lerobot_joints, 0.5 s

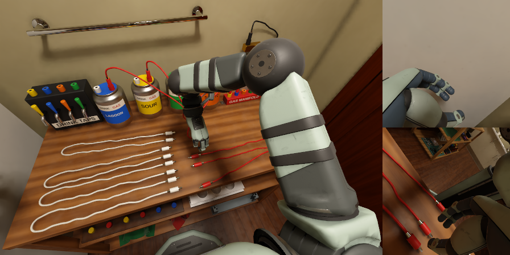R joints 127 4 36 84 64 -73 145, 433 -139 106, 6 5 -100, -100 -8 -6, 27, tips 12 19 105, 20 59 105, 6 59 105, -8 34 55. L joints 156 36 -11 121 37 42 92, 504 503 175, 91 7 -41, 15 -97 18, 27, tips 13 -20 104, 20 -59 105, 5 -59 106, -8 -34 55. Torso joints 594. Base. Head -16 50. Camera 128 -20 583, 62 -18 -77, -28 -96 0
{"right_j1.pos": 126.8, "right_j2.pos": 4.0, "right_j3.pos": 35.6, "right_j4.pos": 83.5, "right_j5.pos": 63.8, "right_j6.pos": -73.4, "right_j7.pos": 145.1, "right_grip.pos": 33, "right_thumb_x.pos": 12.3, "right_thumb_y.pos": 19.3, "right_thumb_z.pos": 105.0, "right_index_x.pos": 20.2, "right_index_y.pos": 58.9, "right_index_z.pos": 105.4, "right_middle_x.pos": 5.5, "right_middle_y.pos": 58.7, "right_middle_z.pos": 105.0, "right_ring_x.pos": -8.3, "right_ring_y.pos": 33.9, "right_ring_z.pos": 55.4, "left_j1.pos": 156.2, "left_j2.pos": 36.1, "left_j3.pos": -10.8, "left_j4.pos": 121.4, "left_j5.pos": 37.0, "left_j6.pos": 42.2, "left_j7.pos": 91.8, "left_grip.pos": 33, "left_thumb_x.pos": 12.8, "left_thumb_y.pos": -19.7, "left_thumb_z.pos": 103.9, "left_index_x.pos": 19.8, "left_index_y.pos": -59.0, "left_index_z.pos": 105.1, "left_middle_x.pos": 5.1, "left_middle_y.pos": -59.2, "left_middle_z.pos": 105.7, "left_ring_x.pos": -8.1, "left_ring_y.pos": -33.8, "left_ring_z.pos": 55.4, "t1.pos": 594.0, "forward.pos": 0.0, "left.pos": 0.0, "turn_left.pos": 0.0, "pan.pos": -16.1, "tilt.pos": 50.0}

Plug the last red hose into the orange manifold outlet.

{"right_j1.pos": 119.1, "right_j2.pos": 8.6, "right_j3.pos": 39.5, "right_j4.pos": 81.2, "right_j5.pos": 62.1, "right_j6.pos": -71.8, "right_j7.pos": 148.4, "right_grip.pos": 33, "right_thumb_x.pos": 12.5, "right_thumb_y.pos": 19.4, "right_thumb_z.pos": 105.0, "right_index_x.pos": 20.2, "right_index_y.pos": 58.8, "right_index_z.pos": 105.5, "right_middle_x.pos": 5.6, "right_middle_y.pos": 58.6, "right_middle_z.pos": 105.0, "right_ring_x.pos": -8.3, "right_ring_y.pos": 34.0, "right_ring_z.pos": 55.5, "left_j1.pos": 156.3, "left_j2.pos": 36.2, "left_j3.pos": -10.9, "left_j4.pos": 121.4, "left_j5.pos": 36.8, "left_j6.pos": 42.2, "left_j7.pos": 91.6, "left_grip.pos": 34, "left_thumb_x.pos": 12.2, "left_thumb_y.pos": -18.7, "left_thumb_z.pos": 103.7, "left_index_x.pos": 19.8, "left_index_y.pos": -58.9, "left_index_z.pos": 105.2, "left_middle_x.pos": 5.6, "left_middle_y.pos": -59.9, "left_middle_z.pos": 105.0, "left_ring_x.pos": -8.1, "left_ring_y.pos": -33.8, "left_ring_z.pos": 55.5, "t1.pos": 594.0, "forward.pos": 0.0, "left.pos": 0.0, "turn_left.pos": 0.0, "pan.pos": -16.1, "tilt.pos": 50.0}
